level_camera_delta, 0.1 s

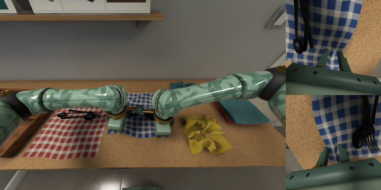R 71 431 188, -1 100 0, 1 0 100, 30. L -98 431 207, -1 100 0, -9 0 -100, 30. Base. Head 0 46. Camera 1265, 0 72 70, 100 0 0

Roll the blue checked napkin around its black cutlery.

R500503501500500500497 L500502501500500500497 B500500500
